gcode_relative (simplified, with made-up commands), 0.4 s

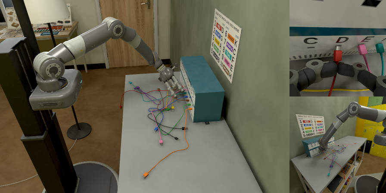R 755 314 52, 63 -33 -71, -21 -95 25, 0, tips 0 -12 158, 30 102 172, 0 8 160, -30 102 172. Base. Camera 509 -1015 893, 0 83 -55, 100 -4 -5

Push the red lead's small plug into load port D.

G91 G1 X1.5 Y-0.1 Z-1.3
M100 (index) 0.0 1.0 0.2
